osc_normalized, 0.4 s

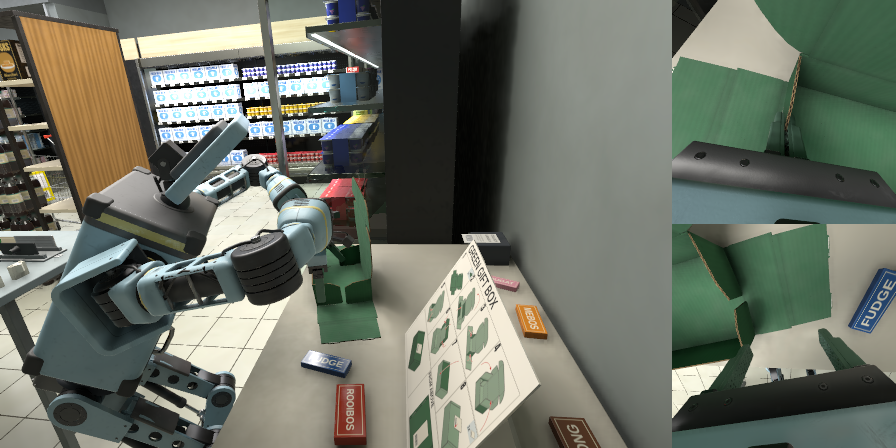R 476 -113 110, 1 3 -100, -12 -99 -3, 92. L 592 191 36, 56 -5 -83, -9 -100 -1, 2. Base. Camera 386 -962 604, 16 92 -35, 98 -20 -7

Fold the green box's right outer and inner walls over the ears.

[0.287, -0.303, -0.184, 0.033, -0.001, 0.003, -0.99, 0.000, 0.000, 0.000, 0.000, 0.000, 0.000, 1.00, 0.000, 0.000, 0.000]
